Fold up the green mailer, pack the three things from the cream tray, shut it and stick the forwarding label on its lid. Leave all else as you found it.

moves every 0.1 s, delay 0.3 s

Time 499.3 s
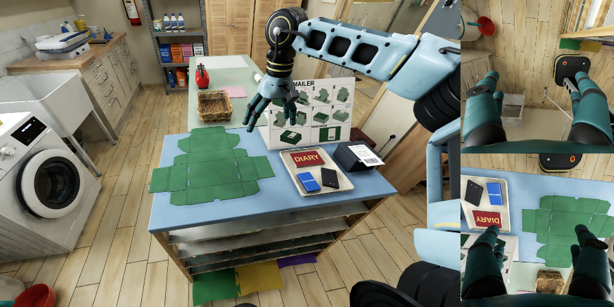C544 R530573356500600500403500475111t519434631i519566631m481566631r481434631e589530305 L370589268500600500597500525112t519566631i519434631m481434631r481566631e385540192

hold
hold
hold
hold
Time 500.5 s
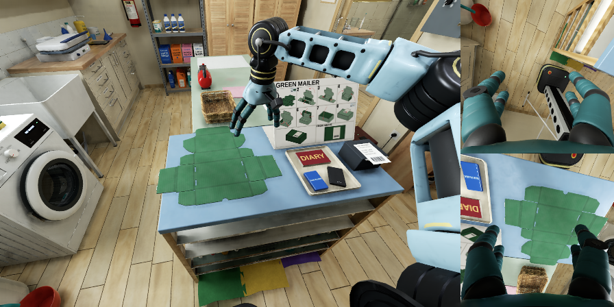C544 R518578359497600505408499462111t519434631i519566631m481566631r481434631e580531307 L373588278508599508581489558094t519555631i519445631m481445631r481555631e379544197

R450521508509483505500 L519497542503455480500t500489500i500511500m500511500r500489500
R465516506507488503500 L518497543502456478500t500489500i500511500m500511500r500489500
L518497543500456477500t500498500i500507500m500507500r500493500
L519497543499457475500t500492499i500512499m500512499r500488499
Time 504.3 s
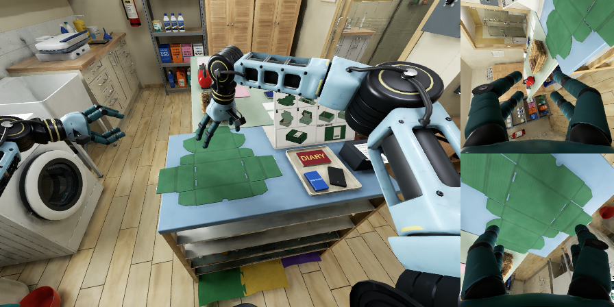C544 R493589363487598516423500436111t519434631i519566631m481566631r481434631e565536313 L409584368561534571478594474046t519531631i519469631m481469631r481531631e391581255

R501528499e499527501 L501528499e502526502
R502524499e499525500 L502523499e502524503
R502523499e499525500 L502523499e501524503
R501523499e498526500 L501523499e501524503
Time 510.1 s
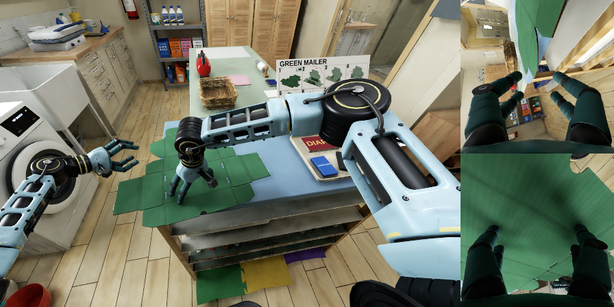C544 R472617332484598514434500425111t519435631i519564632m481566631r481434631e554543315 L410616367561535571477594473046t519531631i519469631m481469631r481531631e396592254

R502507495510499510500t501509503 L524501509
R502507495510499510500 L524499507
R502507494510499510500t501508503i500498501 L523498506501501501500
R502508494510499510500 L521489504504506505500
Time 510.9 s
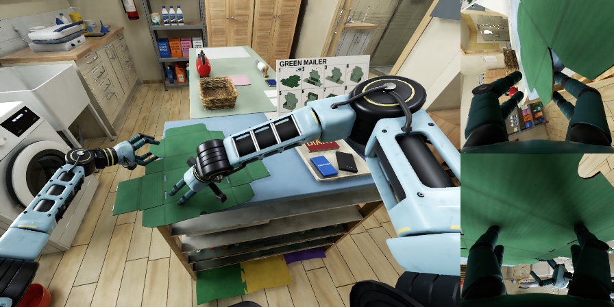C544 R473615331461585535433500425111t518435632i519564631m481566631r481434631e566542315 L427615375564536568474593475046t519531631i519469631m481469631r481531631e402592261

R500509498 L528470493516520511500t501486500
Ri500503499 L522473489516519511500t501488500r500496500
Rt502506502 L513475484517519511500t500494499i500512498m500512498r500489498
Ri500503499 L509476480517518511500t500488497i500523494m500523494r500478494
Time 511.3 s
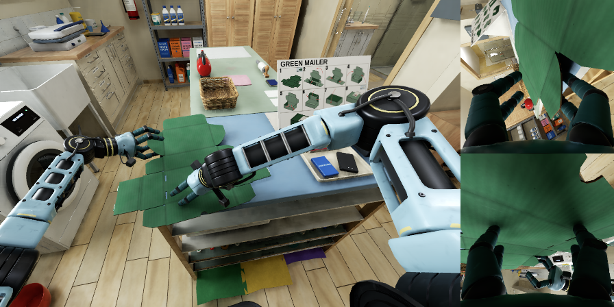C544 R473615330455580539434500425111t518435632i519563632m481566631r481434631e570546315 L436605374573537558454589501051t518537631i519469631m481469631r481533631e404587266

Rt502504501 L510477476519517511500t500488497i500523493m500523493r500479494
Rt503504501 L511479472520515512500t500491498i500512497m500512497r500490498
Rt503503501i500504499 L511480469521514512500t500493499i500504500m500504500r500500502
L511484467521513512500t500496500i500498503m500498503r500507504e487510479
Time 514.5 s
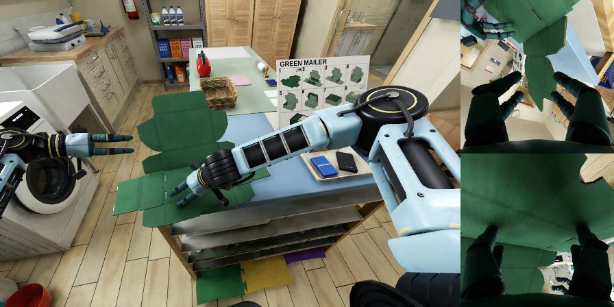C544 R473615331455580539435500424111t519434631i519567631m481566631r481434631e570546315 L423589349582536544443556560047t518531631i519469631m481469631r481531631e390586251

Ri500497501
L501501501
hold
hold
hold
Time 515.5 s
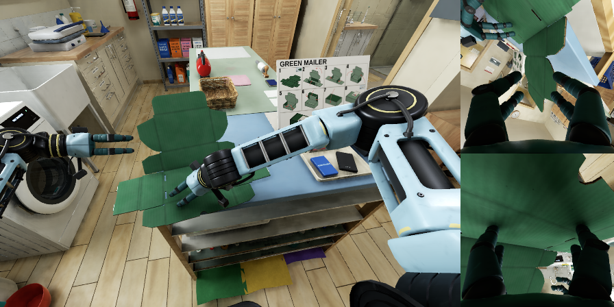C544 R473615330456580539434500425111t518434631i519567630m481565631r481435631e570546315 L424590349581539544441555559046t518531631i519469631m481469631r481531631e390585251

R509494518479509503500t500510500i500490500m500489500r500511500 L539502470494510536500
R509495518479510504500t500505501i500491501m500491501r500509501 L535507476496520533500
R508495518479510504500t500519499i500471497m500472497r500528497 L533509479496526531500
R508495516479509504500t500504500i500494500m500494500r500506500 L532510480497529530500
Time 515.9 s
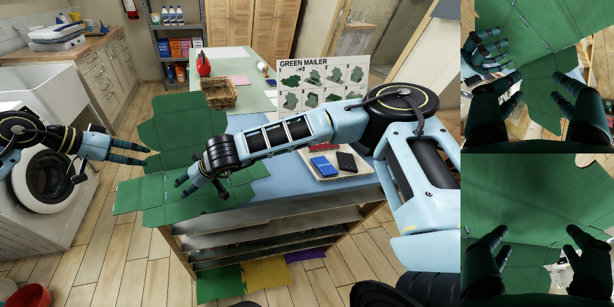C544 R474611333457584532430490429085t519449631i519551631m481551631r481449631e572544314 L437589336553574541419531550046t518531631i519469631m481469631r481531631e384578247

R508495516479509503500t500514498i500480497m500481497r500519497 L532509481497530530500
R509496516479509503500t500493500i500512500m500512500r500488500 L533510481497530530500
R509496517479509503500i500511500 L533511481498529530500e527477534
R509496517478509504500t500491500 L533514479501526527500e522471527
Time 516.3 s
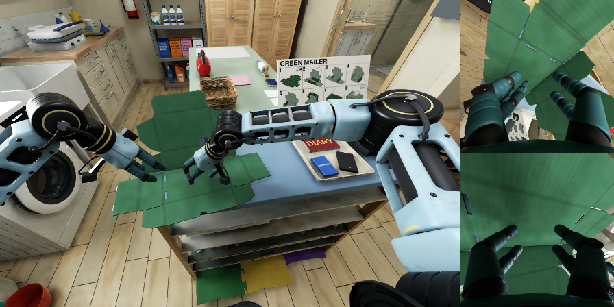C544 R477610339455588514423470443051t519464631i519531631m481531631r481469631e575547313 L448592327529592527428503570046t518531631i519469631m481469631r481531631e389573257

R508496516479509504500 L531518476504521524500e519475521
R506500512484508503500 L529525473511512518500
R504506508489505501500 L527530471517505512500
R502511504494503500500 L527534469521502508500
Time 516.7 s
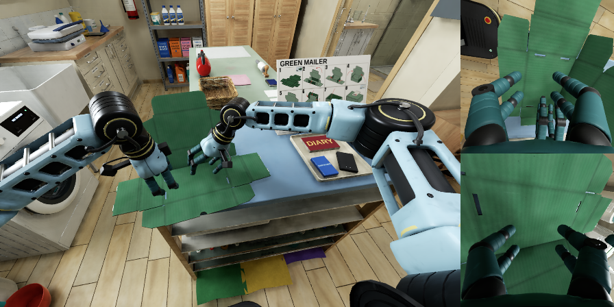C544 R480608344453588496419455462065t519458631i519540631m481540631r481460631e575551314 L459597321503598519459484590046t518531631i519469631m481469631r481531631e398566269

R500514501 L526532470521501506500e517510510
R500516499 L519523478515500503500e512505508
R501516499
R500514499
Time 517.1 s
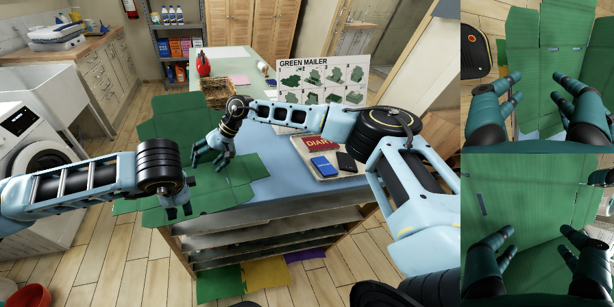C544 R482610348450585485418448476069t519457631i519542631m481543631r481457631e573555314 L468606312487592536474461589046t518531631i519469631m481469631r481531631e402565273

hold
R497511498t500494501r500493501
Rt500492501r500491501
Rt500491501r500490501
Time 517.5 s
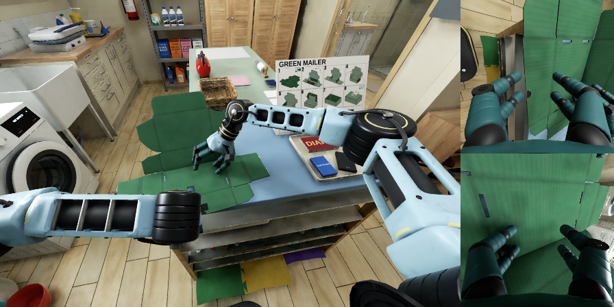C544 R482613349450586485418448476064t519462630i519542631m481543631r481462630e572556316 L473612307484586549475449582046t518531631i519468631m481469631r481531631e405566276

Rt500490501r500489501 L499500500
Rt500489501r500488501
Rt500488501r500487501 L498500500
Rr500487500
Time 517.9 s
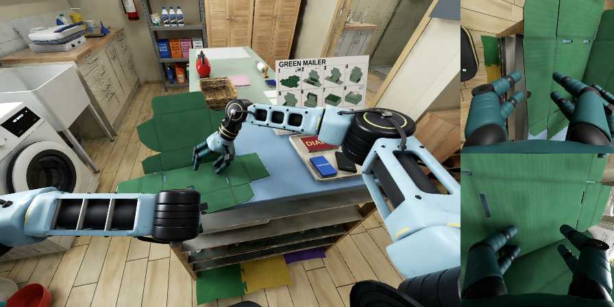C544 R482613349451586486417449476064t519462630i519542631m481543631r481463630e572556316 L473612308485586548475449583046t518531631i519468631m481469631r481531631e405567276

Rt500488500r500486500
Rt500487500
Rt500487500r500485500
Rt500486500r500485499
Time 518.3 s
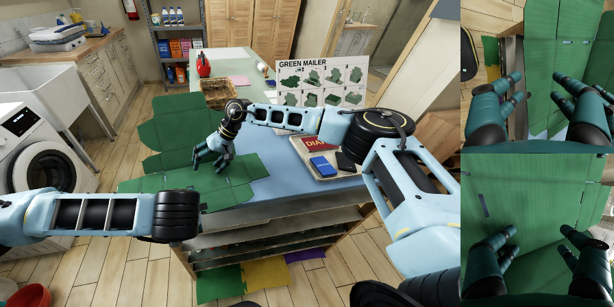C544 R482612349452586486417450476066t519460631i519542631m481543631r481461631e572556316 L473612308485586548475449583046t518531631i519468631m481469631r481531631e405567276

Rr500485499
Rt500486499r500485499 L499507501
Rt500486499r500484499 L497520502
L495526506
Rt500485499r500484498 L494521513500501499500
Rr500483498 L494510517
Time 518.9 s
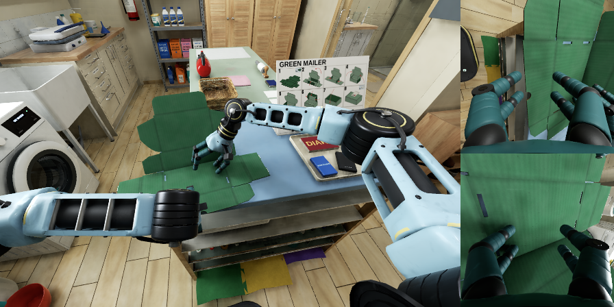C544 R482612349452586486417450476067t519459631i519542631m481543631r481459631e572556316 L473613308485586548475449583046t518531631i519468631m481469631r481531631e405567276

L495500518
L496490514500500500500
Rt500485499r500483498 L498480509
L499474507i500501500
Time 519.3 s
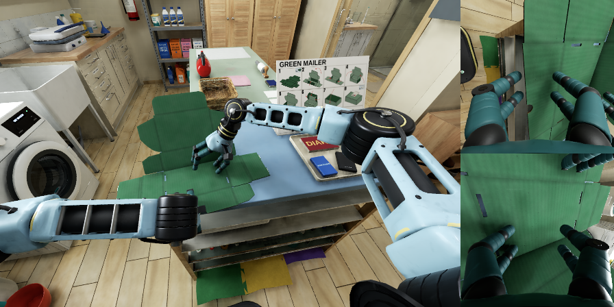C544 R481612349452586486417450476068t519458631i519542631m481543631r481458631e572556316 L471620312486587548475450583046t518531631i519468631m481469631r481531631e403569274

L498471509i500503500
Rt500485498r500483498 L497472513i500504500m500504500
L496474517i500505500
L495477521m500505500
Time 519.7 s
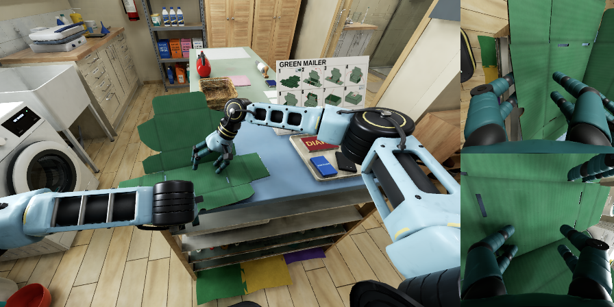C544 R481612349452586486417449476068t519458631i519542631m481543631r481458631e572556316 L470615314486587548475450583049t518531631i519466631m481466631r481531631e403567275

Rr500483498 L494481525i500506499m500506500
Rt500485499 L492486528i500507499
Rr500483498 L492491530m500507499
L492497530i500508499m500508499
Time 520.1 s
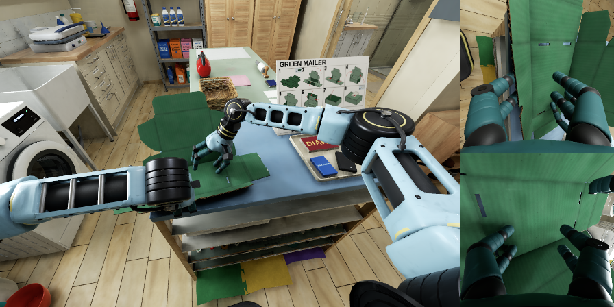C544 R481612349451586486417449476069t519457631i519542631m481543631r481457631e572556316 L468606319486586548475450583049t518531631i519466632m481466631r481531631e403563275

L492502529
L494505523i500508499m500508499
hold
Rr500483498 L501502500i500506499
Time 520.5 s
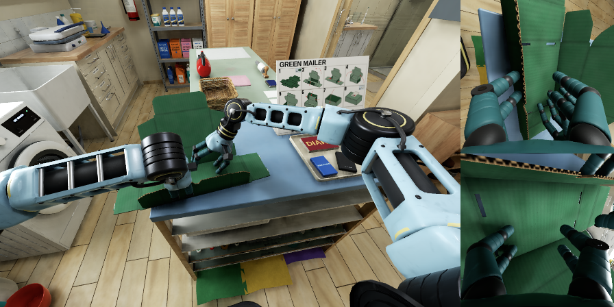C544 R481612349451586486417449476069t519457631i519542631m481543631r481457631e572556316 L466602329486587548475450583048t518531631i519467631m481467632r481531631e403561275

L505499484i500505499m500505499e497497498
L505500473e495498496
L500504466i500502499e490499492
L491510466m500501500
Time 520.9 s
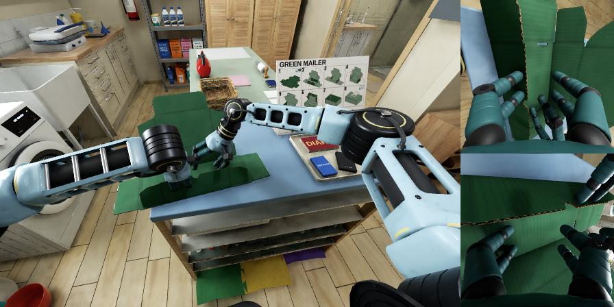C544 R481612349451586486417449476069t519457631i519542631m481543631r481457631e572556316 L464603334486587548475450583044t518531631i519471631m481471631r481531631e403561276

L481514468i500499500m500499500
L474514473497501496500i500498501m500498500
L470514478494503488500i500496501m500497500
L470513484491505479500i500496501m500496501
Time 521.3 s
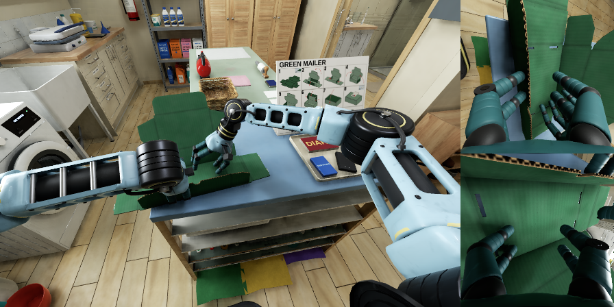C544 R481612349451586486417449476069t519457631i519542631m481543631r481457631e572556316 L464604323486586549475449583041t518531631i519474630m481474630r481531631e400561273

L470512488489507472500
L470511492488508467500
L470511493487508464500m500499500
L470510494487508463500
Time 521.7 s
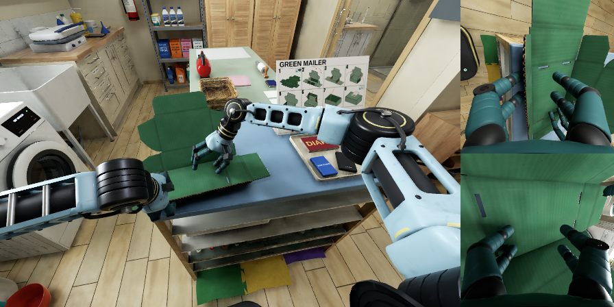C544 R481612349451586486417449476069t519457631i519542631m481543631r481457631e572556316 L454608315497590544472457586044t518531631i519471631m481471631r481531631e387564259

L470510495487507463500
L476508497490506470500
Rr500483498 L486505500494503481500
hold
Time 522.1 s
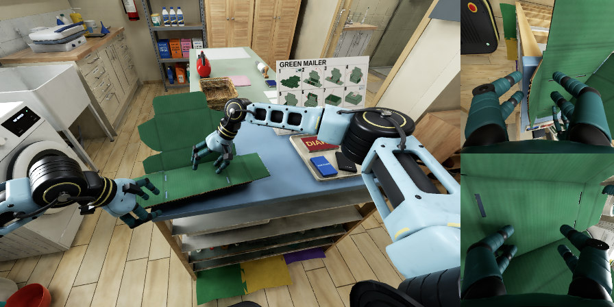C544 R481612349452586486417450476069t519457631i519542631m481543631r481457631e572556316 L445612312537588529469483593045t518531631i519469631m481469631r481531631e377566237

hold
R502514499499500503500 L502500501500500500500
hold
Rt500486499
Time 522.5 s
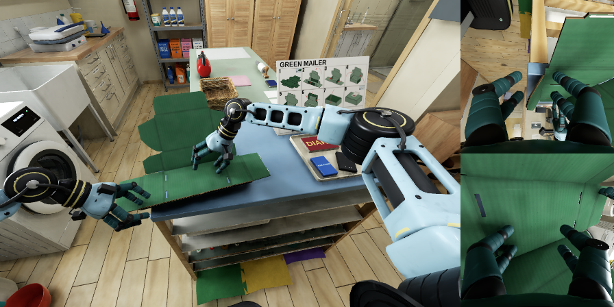C544 R482612349452586486417450476069t519457631i519542631m481543631r481457631e572556316 L439614310562576519471500596046t518531631i519469631m481469631r481531631e376567230

L499501507
L496501519
L493500530
L491500536
L495499537
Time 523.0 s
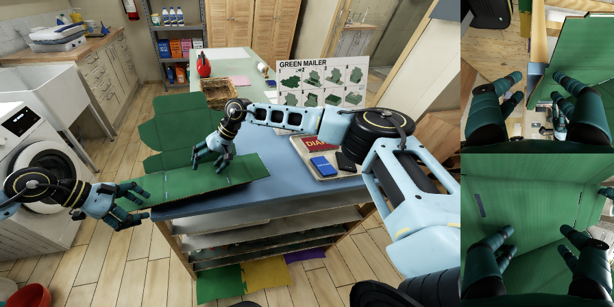C544 R481612349451586486417449476069t519457631i519542631m481543631r481457631e572556316 L439614311562576519471499596046t518531631i519469631m481469631r481531631e376567231

L505498537
L517498532500501501500m500503500
L528498526500505501500m500504500e514501532
L535499517500510501500
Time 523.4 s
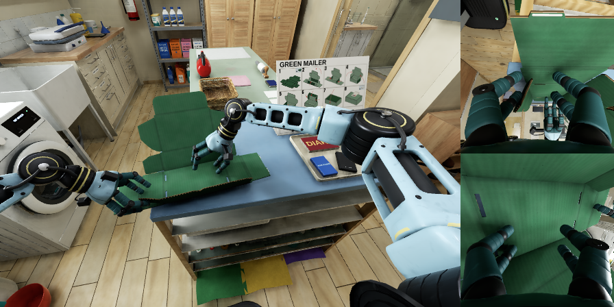C544 R481612349451586486417449476069t519457631i519542631m481543631r481457631e572556316 L436614323562576518472500596046t518531631i519469631m481466631r481531631e380570242

L539500509500514500500m500504500
Rt500487499 L541501503500517500500
Rr500483499 L542502500500519500500
L534502500501517501500
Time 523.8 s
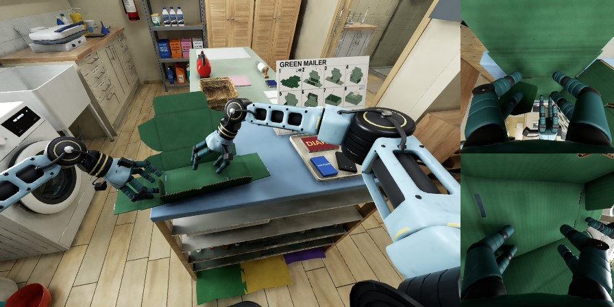C544 R481612349451586486417449476069t519457631i519542631m481543631r481457631e572556316 L444613330563577514477500597046t518531631i519469631m481468631r481531631e384570251

L521501500
L498500499500501500500m500499500
L473499495500492500500m500498500
L454498492500487500500
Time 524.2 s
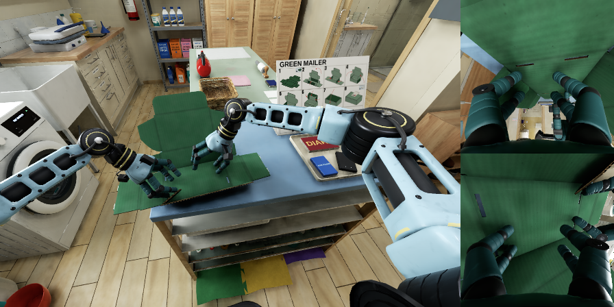C544 R481612349451586486417449476069t519457631i519542631m481543631r481457631e572556316 L457613331564577501499500600046t518531631i519469631m481471631r481531631e390572261

L444498490500485500500m500497500
Rr500483498 L443497490500484500500
L443498491499484500500m500499500
Rr500483498 L449499499499486500500
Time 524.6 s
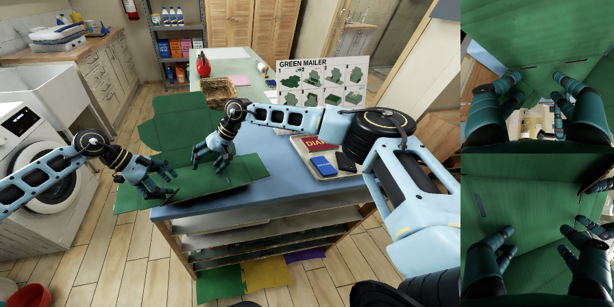C544 R481612349451586486417449476069t519457631i519542631m481543631r481457631e572556316 L451613329564577504494499600046t518531631i519469631m481471631r481531631e387571256

L458500514499491500500
Rt499487500 L469502530500495500500
L478504543
L482505550500499501500
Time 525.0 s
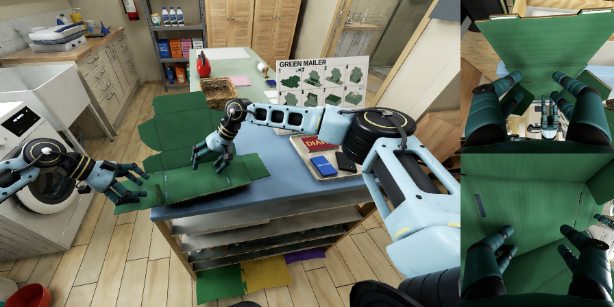C544 R481612349451586486417449476069t519457631i519542631m481543631r481457631e572556316 L431612326562576516476500597046t518531631i519469631m481469631r481531631e380569244

Rt500487499 L484505552
L493504544
L508503530
L521502518
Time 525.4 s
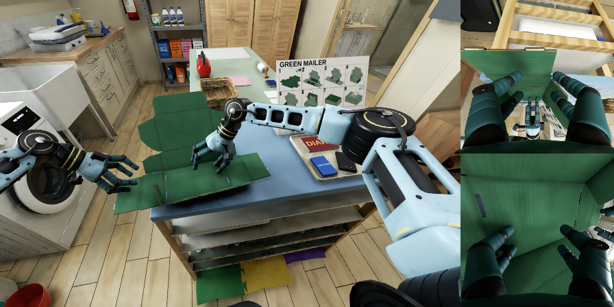C544 R482612349451586486417449476069t518457632i519542631m481543631r481457631e572556316 L420613341562576518472500596046t518531631i519469631m481469631r481531631e387570257

L527502512
L524501508
L516501505
L509500496
